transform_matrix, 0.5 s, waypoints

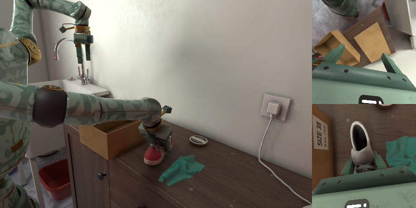R 648 85 39, 25 40 -88, 86 -52 1, 50. L 280 384 331, 0 0 -100, 0 100 0, 110. Camera 603 -605 450, 3 95 -32, 100 -2 3
right matrix: 0.452 0.857 0.249 0.648 0.760 -0.516 0.395 0.085 0.467 0.010 -0.884 0.039; gripper: 0.050
left matrix: -1.000 0.000 -0.001 0.280 0.000 1.000 0.000 0.384 0.001 0.000 -1.000 0.331; gripper: 0.110

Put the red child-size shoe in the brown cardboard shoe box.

right matrix: 0.452 0.857 0.250 0.650 0.760 -0.516 0.395 0.084 0.467 0.012 -0.884 0.174; gripper: 0.040
left matrix: -1.000 0.000 0.000 0.280 0.000 1.000 0.000 0.384 0.000 0.000 -1.000 0.332
